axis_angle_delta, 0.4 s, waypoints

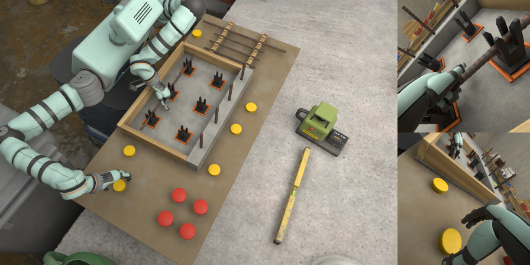R 438 -452 240, 1 0 -100, 50 87 0, 66, tips 12 0 105, 18 78 106, 3 78 106. L 383 -61 209, -11 -1 -99, -99 -12 11, 0, tips 54 -81 66, 19 -38 47, 4 -38 46. Base. Camera 844 -593 1217, -22 41 -88, 88 48 0

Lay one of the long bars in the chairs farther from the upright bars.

right position: 0.0 0.0 0.0; gripper: 6.6; thumb: 0.0 0.0 0.0; index: 0.0 0.0 0.0; middle: 0.0 -0.1 0.0
left position: 0.0 0.0 -0.3; rotation: 0.84 -0.51 -0.16 0.2; thumb: 0.0 0.0 0.1; index: 0.1 -0.1 0.0; middle: 0.0 -0.2 -0.1
